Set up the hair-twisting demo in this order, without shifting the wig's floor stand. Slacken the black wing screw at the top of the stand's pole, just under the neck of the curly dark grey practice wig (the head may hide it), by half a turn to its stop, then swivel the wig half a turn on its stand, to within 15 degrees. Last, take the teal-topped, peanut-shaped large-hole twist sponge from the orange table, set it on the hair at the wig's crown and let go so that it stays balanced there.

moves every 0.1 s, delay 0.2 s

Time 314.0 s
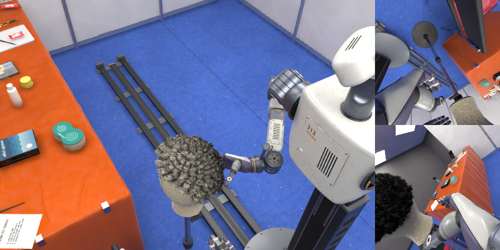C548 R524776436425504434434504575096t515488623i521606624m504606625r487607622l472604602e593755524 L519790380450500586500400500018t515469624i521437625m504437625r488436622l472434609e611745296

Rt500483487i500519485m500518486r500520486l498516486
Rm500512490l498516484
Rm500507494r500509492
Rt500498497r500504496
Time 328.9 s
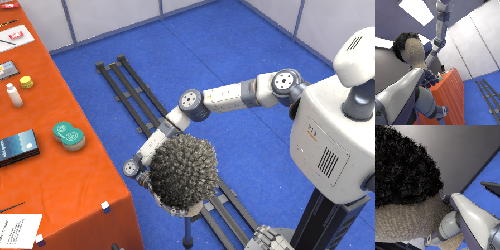C548 R497773412600500494494500400088t515494625i521597626m504597625r488600622l472603603e506736483 L569811392460563567554575462063t515492624i521415625m504414626r487414622l473413610e649756304

Rt498528503i501483502m500485500r499492501
R496500503t499512502i501493501m500493500r500497501
R496500503500497500500t500499500i500501500m500501500r500501500l500501500
R495500503t500497499i500502500m500502500r500502500l500503498
R494500504500501500500t500496499i500502501m500504501r500503500l500504497
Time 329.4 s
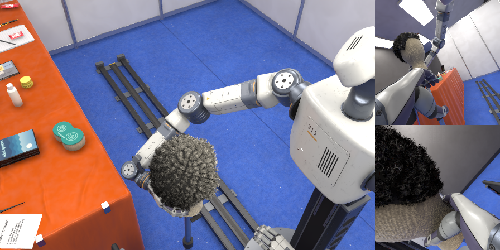C548 R497773412600500497497500400090t515493625i521598625m504598625r488601621l472603603e505736480 L569811392460563567554575462063t515492624i521415625m504414626r487414622l473413610e649756304

R493500505500507499500t500489494i501513495m500514496r500511497l500511491
R489500508500514500500t500481491i501523487m500524488r500522489l498519484
R485499509500518500500t500482489m500518489r500517490l497516486
R480499512500520500500t497489493i500512491m500511492r500508494l498507493
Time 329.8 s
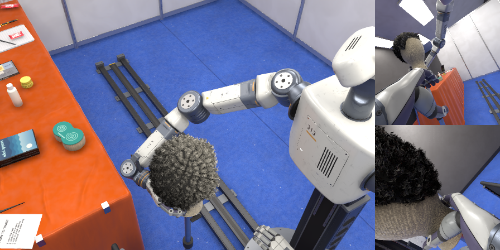C548 R495773413600499492492500400096t516484621i521608623m504609623r488609620l473609599e505736481 L568811392460563567554575462063t515492624i521415625m504414626r487414622l473413610e649756304

R478500515500521500500t498495496i500503497r500504497l500501499
R477500520500521500500t500498498m500502499
R476500525500522500500
R478500529500521500500
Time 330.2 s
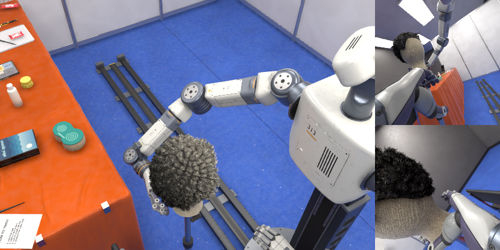C548 R487773417594500466466500406096t514470613i521624612m504624613r488624611l471619590e508735491 L568811392460563567554575462063t515492624i521415625m504414626r487414622l473413610e649756304

R479501534500521500500
R482501542502521500500
R484501549504520501500
R489502556506519502500
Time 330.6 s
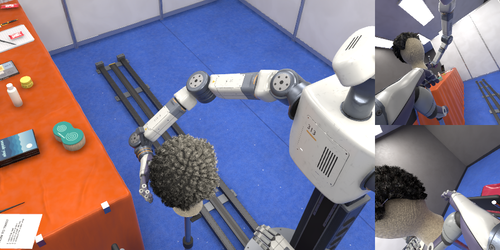C548 R478773428581500442442500419096t515469611i521624612m504625613r488625610l471620589e513733504 L568811392460563567554575462063t515492624i521415625m504414626r487414622l473413610e649756304

R495505560508517502500
R501508562509515502500
R505510561509514501500
R508512560509514501500
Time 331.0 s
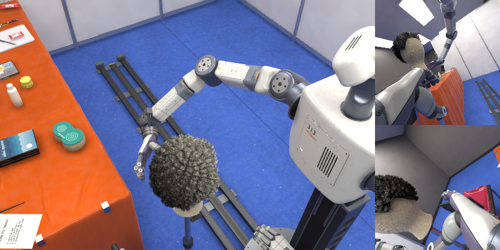C548 R474774448565508424424505436096t515469611i521624612m504625613r488625610l471620589e522725519 L568811392460563567554575462063t515492624i521415625m504414626r487414622l473413610e649756304

R511513559510514501500
R514513559510514501500
R516513558510513501500
R517514558510514501500
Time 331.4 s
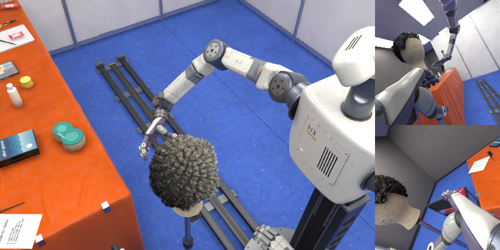C548 R476779471549518415413511452096t515469611i521624612m504625613r488625610l471620589e530716530 L568811392460563567554575462063t515492624i521415625m504414626r487414622l473413610e649756304

R517514557511514501500
R517515558511515501500
R517515557511515502500
R517517556511516503500
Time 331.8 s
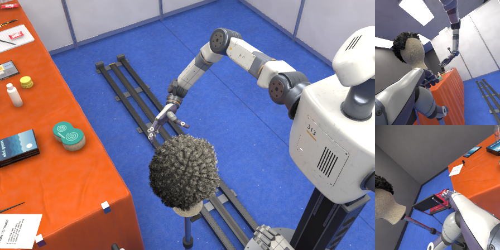C548 R482785493532531411405515471096t515469611i521624612m504625613r488625610l471620589e536705536 L568811392460563567554575462063t515492624i521415625m504414626r487414622l473413610e649756304

R516518555511517503500
R515519554511517503500
R514520554511517503500
R514522553511517504500
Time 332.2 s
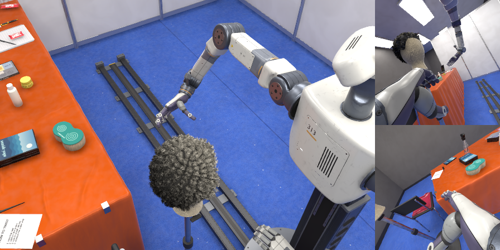C548 R487792514511545411401514494096t515469611i521624612m504625613r488625610l471620589e539700537 L568811392460563567554575462063t515492624i521415625m504414626r487414622l473413610e649756304

R514524551511517504500
R515526548511517504500
R515527544510516504500
R514524536508513504500
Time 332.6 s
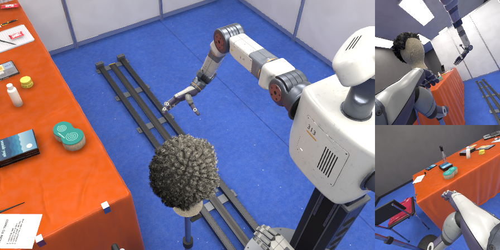C548 R492801535490557419402508518096t515469611i521624612m504625613r488625610l471620589e539702538 L568811392460563567554575462063t515492624i521415625m504414626r487414622l473413610e649756304

R511519527506510503500
R507512515
hold
hold
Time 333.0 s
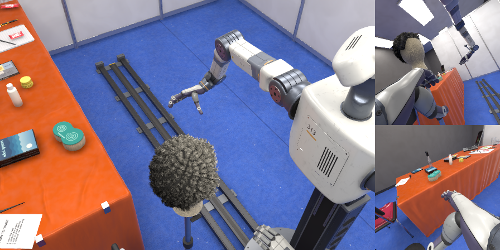C548 R496809548474564428406501534096t515469611i521624612m504625613r488625610l471620589e541710538 L568811392460563567554575462063t515492624i521415625m504414626r487414622l473413610e649756304

hold
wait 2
B500499501
B500496503
B500493506
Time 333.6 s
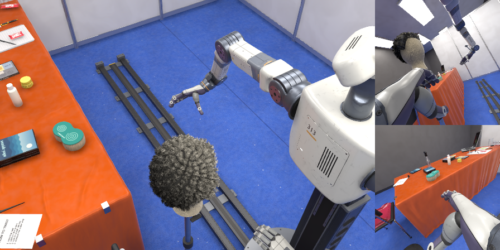C548 R497810549474564428406501535096t515469611i521624612m504625613r488625610l471620589e541712538 L568811392460563567554575462063t515492624i521415625m504414626r487414622l473413610e649756304

B500488510
B501484513
B501480517
B500476520
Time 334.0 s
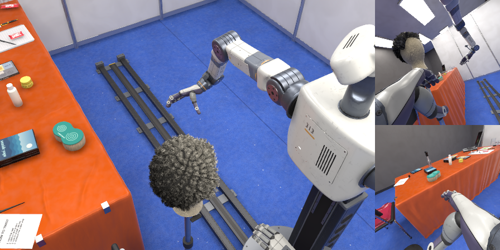C548 R492810549476564428405501533096t515469611i521624612m504625613r488625610l471620589e538712539 L568811394459563566555575463063t515492624i521415625m504414626r487414622l473413610e650756307

B500471523
B500467526
B500463530
B499459532
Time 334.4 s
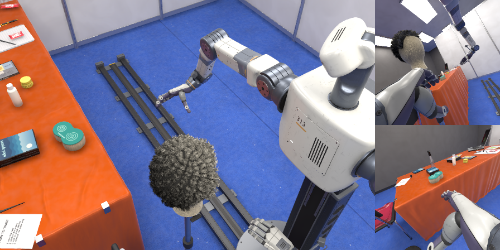C548 R480810550480564426404501527096t515469611i521624612m504625613r488625610l471620589e527712542 L564811400455563563557575466063t515492624i521415625m504414626r487414622l473413610e651756317

B497455535
B495451537
B494447540
B492443542
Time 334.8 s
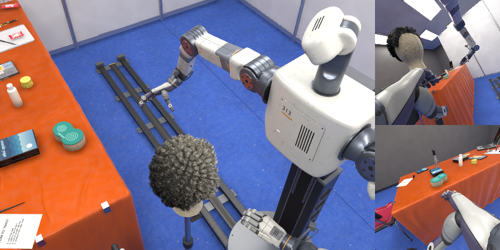C548 R460810552487564425402501517096t515469611i521624612m504625613r488625610l471620589e508712548 L558811411449563559560575472063t515492624i521415625m504414626r487414622l473413610e653756335

B490441544
B488438547
B485435549
B481433550
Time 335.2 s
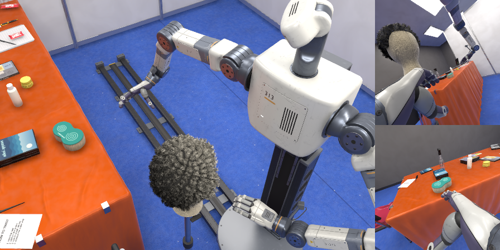C548 R436810554497564424400501505096t515469611i521624612m504625613r488625610l471620589e485712556 L551811426442563552563575480063t515492624i521415625m504414626r487414622l473413610e654756362

B478432550
B476430551
B472429553
B469430553
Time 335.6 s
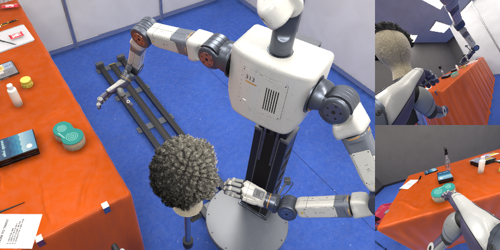C548 R410810556508564424400501490096t515469611i521624612m504625613r488625610l471620590e458712564 L543811446435563543565575489063t515492624i521415625m504414626r487414622l473413610e654756396

B466430554
B463432554
B460433554
B458434554
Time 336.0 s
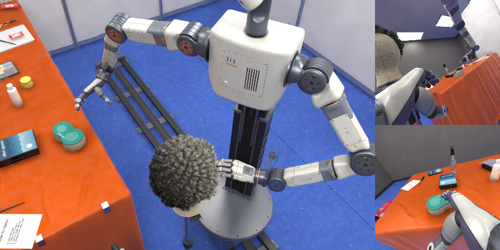C548 R386810556520564426403501475096t515469611i521624612m504625613r488625610l471620590e432712572 L534811469429563532566575499063t515492624i521415625m504414626r487414622l473413610e651756436

B456437553
B454440554
B453443553
Rl500501499 B453446551
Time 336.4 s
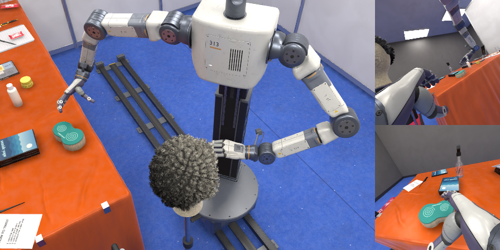C548 R366810557531564430408501460096t515469611i521624612m504625613r488625610l471620590e409712578 L526811493425563521566575510063t515492624i521415625m504414626r487414622l473413610e646756479

B452450549
B451454548
B453458546
B454461544
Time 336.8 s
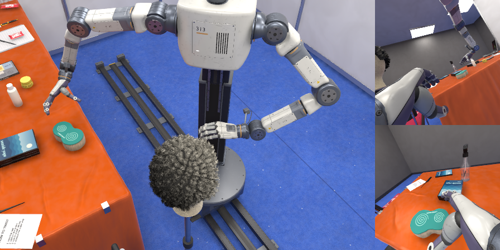C548 R351810556541564435415501447096t515469611i521624612m504625613r488625610l471621589e390712584 L519811516423563510564575519063t515492624i521415625m504414626r487414622l473413610e639756521

B456465543
B457469540
B459473538
B462476535
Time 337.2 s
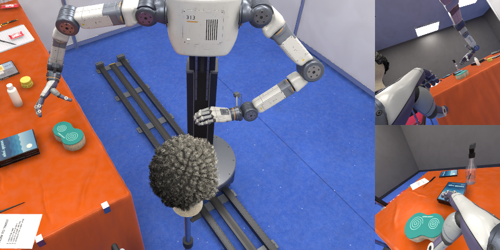C548 R343810554549564441423501437096t515469611i521624612m504625613r488625610l471621589e376712587 L514811537422563500560575527063t515492624i521415625m504414626r487414622l473413610e632756557

B466479532
B468481530
B471484527
B474487524
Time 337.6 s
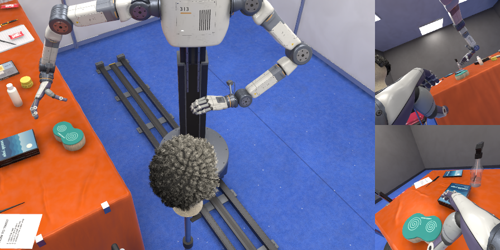C548 R339810553555564446429501429096t515469611i521624612m504625613r488625610l471621589e368712589 L511811553423563492557575533063t515492624i521415625m504414626r487414622l473413610e626756586

B478489520
B482491517
B486494513
B489496510
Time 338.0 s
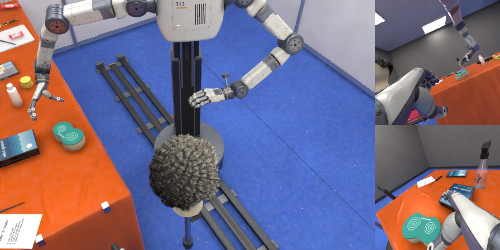C548 R337810552558564450434501425096t515469611i521624612m504625613r488625610l471621589e364712590 L508811563423563487555575537063t515492624i521415625m504414626r487414622l473413610e621756605

B492497507
hold
hold
hold
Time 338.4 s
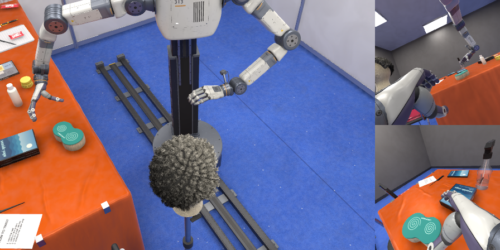C548 R337810552559564452436501423096t515469611i521624612m504625613r488625610l471621589e362712590 L508811567424563485554575538063t515492624i521415625m504414626r487414622l473413610e618756614

hold
hold
hold
hold
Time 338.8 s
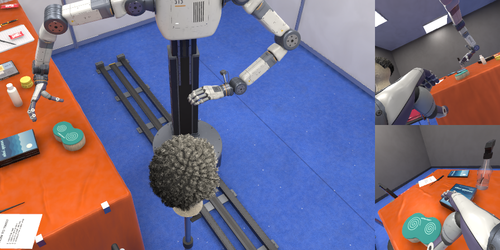C548 R337810551559564452436501423096t515469611i521624612m504625613r488625610l471621589e362712590 L508811567424563485554575539063t515492624i521415625m504414626r487414622l473413610e618756614

hold
hold
R510505492t500504503i500495504m500495504r500494504l501495505
R521510484500501500500
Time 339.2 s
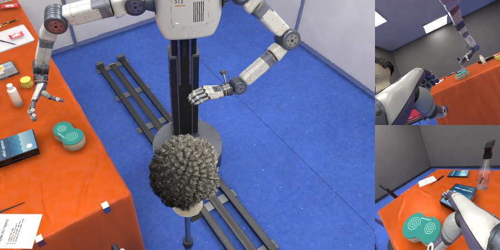C548 R337810552559564452436501423096t515469611i521624612m504625613r488625610l471621589e362712590 L508811567424563485554575538063t515492624i521415625m504414626r487414622l473413610e618756614

R530519476t500504503i500495504m500495504
R532525474500502501500r500499501l500499501
R530534475t500502501
R526539479t500499499i500499500m500499500
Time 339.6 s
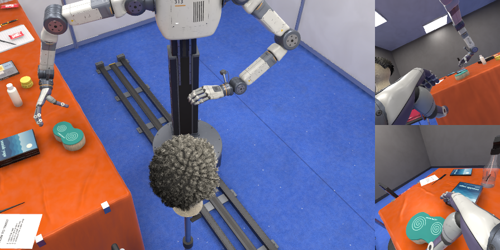C548 R344815545559564451435501424096t515473615i521619616m504619617r488619614l472616593e362712589 L508811567424563485554575538063t515492624i521415625m504414626r487414622l473413610e618756614

R519540485t500505502i500496501m500498500
R513536490t500501501i500501500m500501500
R507528494m500501500
R504520497i500502499
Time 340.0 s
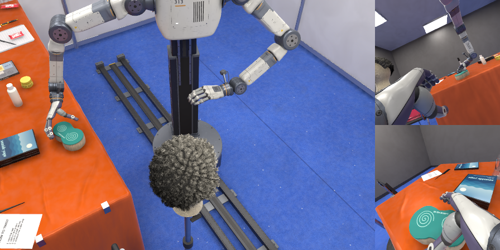C548 R354829538558565450435500424096t515476616i521616617m504618618r488620614l472616593e365722588 L508811567424563485554575538063t515492624i521415625m504414626r487414622l473413610e618756614

R502511499
hold
hold
hold
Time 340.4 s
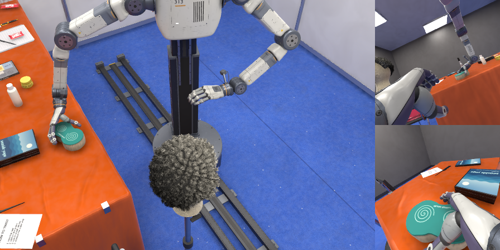C548 R355836536558565450435500424096t515476616i521618616m504619618r488620614l472616593e368731588 L508811567424563485554575538063t515492624i521415625m504414626r487414622l473413610e618756614

hold
Rt500508505i500490507m500488507r500488508l500488509
Rt500512507i500489507r500487508
Ri500487507m500488506r500486506l500489508
Rt500512504i500485504m500488502r500486501l500490506
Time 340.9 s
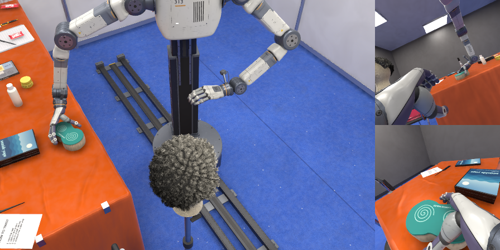C548 R355836537557565450435500424096t515479619i521614620m504613622r488614618l472611598e368731588 L508811567424563485554575538063t515492624i521415625m504414626r487414622l473413610e618756614

Rt500513502m500488500r500488500l499500500
R501501500i500490500m500488500r500488500
R501501500499501499500t500504500i500489500m500488500r500494500
Rt500506500i500495500m500494500r500495500
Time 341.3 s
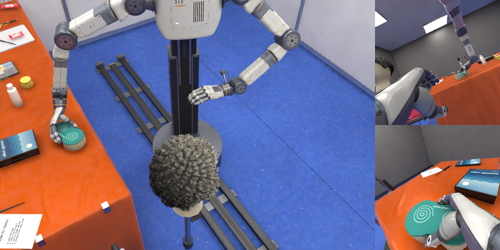C548 R355836537557565450435500424087t515495624i521597626m504597625r488596621l472604602e368731588 L508811567424563485554575538063t515492624i521415625m504414626r487414622l473413610e618756614

Rt500507500i500493500m500495500r500495500
hold
Rt500504501i500498500m500499500r500495500
Rt500509501i500496501m500498500r500494500
Rt501514501i500493501m500496500
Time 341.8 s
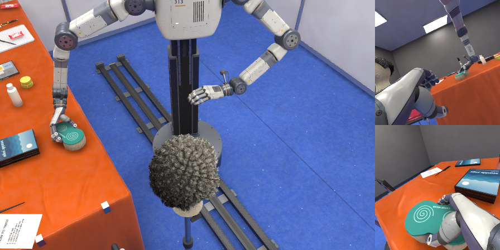C548 R355836536557565450434500425078t515497624i521591625m504589625r488588622l472607601e368732588 L508811567424563485554575538063t515492624i521415625m504414626r487414622l473413610e618756614

Rt501517501i500491501
R500497500
R500492500m500497500
R500482500499501499500
R501470499m500497500
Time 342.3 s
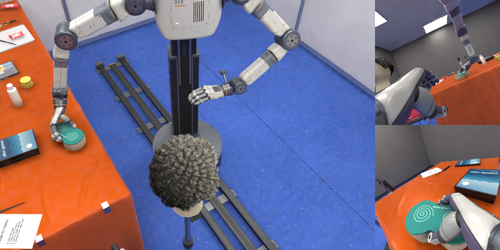C548 R355835537557565450434500425069t515504625i521588626m504588625r488586622l472607601e368732588 L508811567424563485554575538063t515492624i521415625m504414626r487414622l473413610e618756614

R503458497
R507448493
R514445487t500511500
R522445480
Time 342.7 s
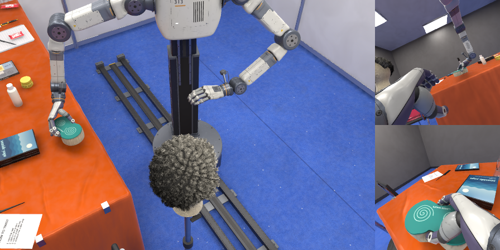C548 R356823536557564448433499425068t516504625i521588626m504587626r488586622l471607601e364721588 L508811567424563485554575538063t515492624i521415625m504414626r487414622l473413610e618756614

R529451475500499499500i500494500r500496500
R534456471t500511500m500497500
R533464471
R528473475
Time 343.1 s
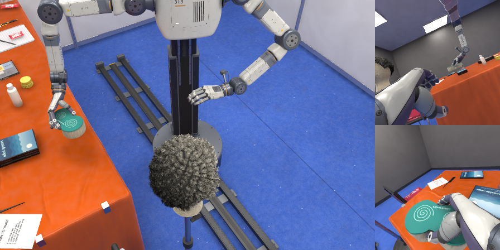C548 R364803528558564449434500425067t516505625i521588626m504587626r488586622l471607601e361699588 L508811567424563485554575538063t515492624i521415625m504414626r487414622l473413610e618756614

R519484484i500494500
R510492492t500511500
hold
Rm500497500
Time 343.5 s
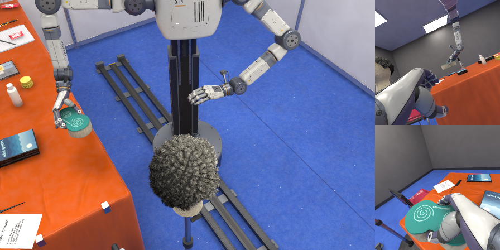C548 R374794520558564449434500425067t516505625i521587626m504586626r488585622l471607601e361689588 L508811567424563485554575538063t515492624i521415625m504414626r487414622l473413610e618756614

hold
R500500498m500497499
R504496486498496498500t500512500r500496500
R510491471496493496500
R514486456494489495500
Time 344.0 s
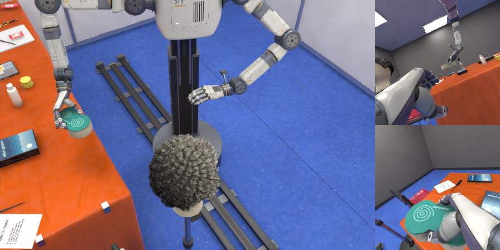C548 R374794519558563449434500425066t516505625i521587626m504586625r488585622l471606601e361689588 L508811567424563485554575538063t515492624i521415625m504414626r487414622l473413610e618756614

R516482449493488495500
R517478445491487496500m500497500
R518476445490487497500
R519476446489488498500i500494500
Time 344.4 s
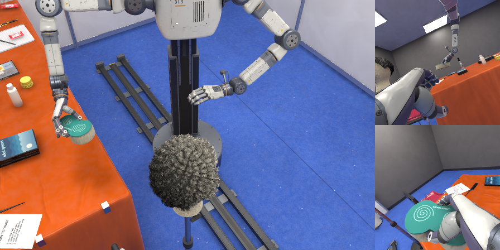C548 R380788503569555454446497416066t516505625i521587626m504586625r487584622l471606601e361693587 L508811567424563485554575538063t515492624i521415625m504414626r487414622l473413610e618756614

R522477446489489499500
R524478447490491499500
R526478448490493500500
R528477449491496500500e510525477
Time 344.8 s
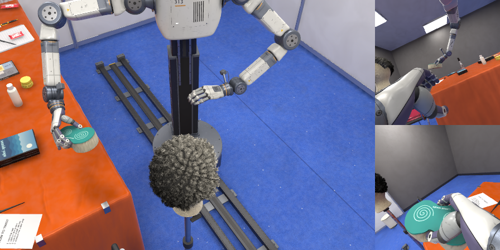C548 R388778482578547458459486410066t516505625i521587626m504586625r487584622l471606601e362704584 L508811567424563485554575538063t515492624i521415625m504414626r487414622l473413610e618756614

R529477450492498500500
R529476450493500500500
R528476451494501500500
R528473452495503500500
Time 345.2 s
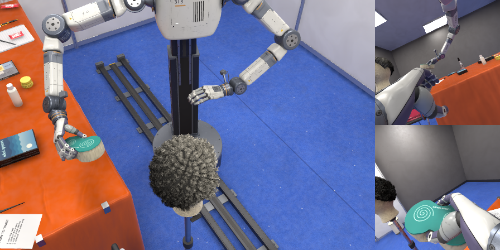C548 R399770463580542457464476410066t516505625i521587626m504586625r487584622l471606601e366714576 L508811567424563485554575538063t515492624i521415625m504414626r487414622l473413610e618756614

R528471453496504500500
R528469454496505500500
R528467456497505500500
R528464457497506500500
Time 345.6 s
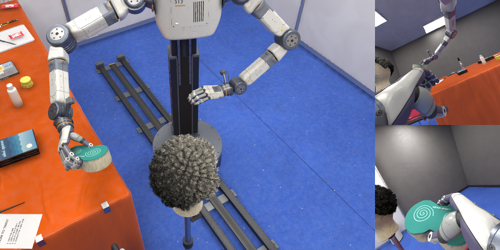C548 R410759444579539452461471412066t516505625i521587626m504586625r487584622l471606601e371720565 L508811567424563485554575538063t515492624i521415625m504414626r487414622l473413610e618756614

R528463459498506500500
R528461461499507499500
R528459463500507499500
R529456465500508499500
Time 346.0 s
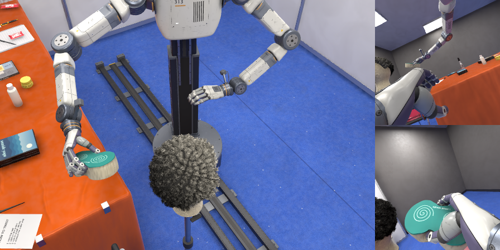C548 R420746428575537446455468416066t516505625i521587626m504586625r487584622l471606601e378722554 L508811567424563485554575538063t515492624i521415625m504414626r487414622l473413610e618756614

R530455467501508499500
R530454470502508499500
R530452473503507499500
R533451477503507499500
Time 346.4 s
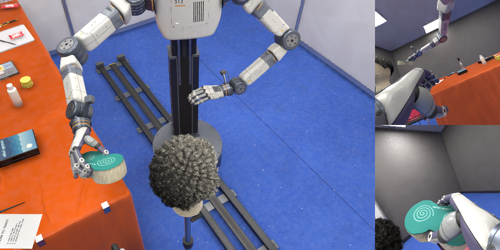C548 R431729414570537439447470421066t516505625i521587626m504586625r487584622l471606601e387720543 L508811567424563485554575538063t515492624i521415625m504414626r487414622l473413610e618756614

R535450481504508500500
R536451486506508500500e529478474
R538449489507507500500e530471475
R540451494509506501500e531468478
